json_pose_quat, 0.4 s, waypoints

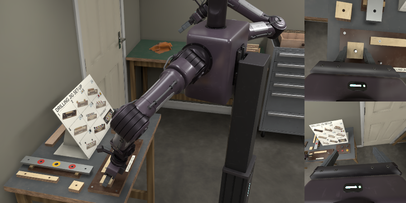R 362 -412 516, 71 24 -66, 26 -96 -7, 110. L 368 340 38, 41 10 -91, 25 -97 0, 49. Base. Camera -294 1147 968, 42 -77 -47, -88 -47 -1
{"right": {"position": [0.362, -0.412, 0.516], "rotation": [0.087, -0.904, -0.104, -0.405], "gripper": 0.110}, "left": {"position": [0.368, 0.340, 0.038], "rotation": [0.026, -0.969, -0.121, -0.216], "gripper": 0.049}, "base": [0.000, 0.000, 0.000]}

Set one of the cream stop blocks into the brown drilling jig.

{"left": {"position": [0.368, 0.340, 0.039], "rotation": [0.025, -0.968, -0.122, -0.216], "gripper": 0.059}}
